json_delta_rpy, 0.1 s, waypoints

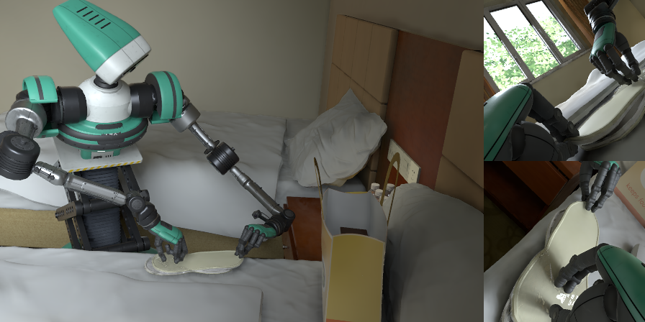R 503 73 32, -2 -3 -100, 36 93 -3, 21, tips 16 31 124, 24 67 126, 7 68 126, -10 40 65, -21 39 58. L 575 280 35, 25 -73 -64, -21 60 -77, 0, tips 15 -35 124, 23 -47 125, 6 -47 126, -10 -43 56, -22 -42 51. Camera 1709 -420 819, -81 49 -34, 50 86 5

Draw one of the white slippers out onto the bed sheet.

{"right": {"position": {"x": -0.9, "y": -3.0, "z": -3.4}, "rotation": {"roll": -0.3, "pitch": 0.2, "yaw": -0.1}, "grip": 0.19, "thumb": {"thumb_x": -0.2, "thumb_y": -1.7, "thumb_z": 0.4}, "index": {"index_x": -0.3, "index_y": -2.2, "index_z": 0.1}, "middle": {"middle_x": -1.1, "middle_y": -6.8, "middle_z": -2.4}, "ring": {"ring_x": 0.0, "ring_y": 0.1, "ring_z": 0.1}, "little": {"little_x": 0.3, "little_y": -0.1, "little_z": 0.0}}, "left": {"position": {"x": 5.3, "y": 13.2, "z": 0.0}, "rotation": {"roll": 0.7, "pitch": 0.1, "yaw": 2.0}, "thumb": {"thumb_x": 5.0, "thumb_y": -38.8, "thumb_z": -20.9}, "index": {"index_x": -6.6, "index_y": 18.4, "index_z": -9.2}, "middle": {"middle_x": -2.8, "middle_y": 19.5, "middle_z": -13.6}, "ring": {"ring_x": -0.3, "ring_y": 0.5, "ring_z": 0.5}, "little": {"little_x": 0.5, "little_y": 0.3, "little_z": 0.2}}}
